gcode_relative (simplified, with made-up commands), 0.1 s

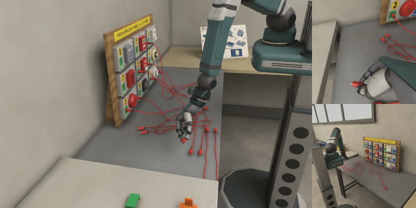R 359 468 896, -22 71 -66, 80 -26 -54, 2, tips 15 34 124, 16 58 125, 7 45 64. Base. Camera 155 1236 1442, 34 -83 -45, -93 -36 -4

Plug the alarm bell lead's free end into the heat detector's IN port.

G91 G1 X5.7 Y-22.9 Z4.1 A0.1 B0.2 C-2.3 S0.0
M100 (thumb) 0.0 1.5 -0.5
M100 (index) 0.0 -1.0 -0.5
